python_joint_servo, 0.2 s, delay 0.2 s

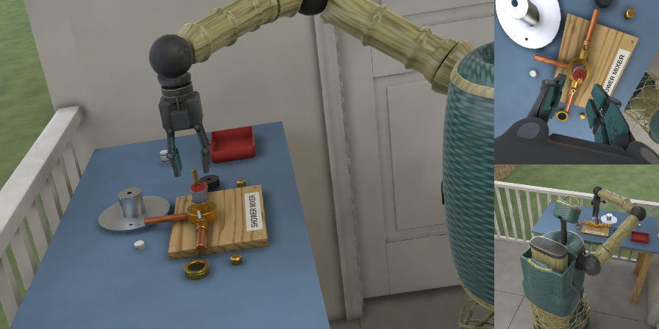R joints 121 20 75 94 119 85 -38, 705 71 163, 0 1 -100, -96 -29 -1, 47. Torso joints 439. Base. Camera 163 1272 702, 30 -87 -39, -95 -27 -15
arm.servo_j([2.113, 0.352, 1.312, 1.647, 2.071, 1.479, -0.659])
arm.gripper.move(0.047)
torso.move(0.439)
base.move(0.000, 0.000, 0.000)

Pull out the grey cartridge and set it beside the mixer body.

arm.servo_j([2.070, 0.380, 1.271, 1.693, 2.019, 1.426, -0.656])
